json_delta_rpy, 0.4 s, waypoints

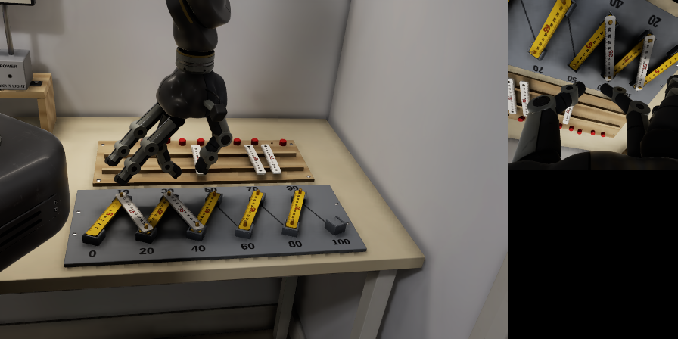R 507 7 72, -2 1 -100, -82 58 2, 26, tips 0 -26 176, 30 124 158, 0 23 178, -30 124 158. Camera -144 -406 520, 79 35 -50, 45 -89 10

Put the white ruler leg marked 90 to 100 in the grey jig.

{"arm": {"position": {"x": 111.5, "y": 49.7, "z": -16.3}, "rotation": {"roll": 0.3, "pitch": -0.1, "yaw": -17.3}, "thumb": {"thumb_x": 0.0, "thumb_y": 0.3, "thumb_z": 0.1}, "index": {"index_x": 0.0, "index_y": 0.5, "index_z": -0.7}, "middle": {"middle_x": 0.0, "middle_y": -0.1, "middle_z": 0.0}, "ring": {"ring_x": 0.0, "ring_y": 0.8, "ring_z": -0.8}}}
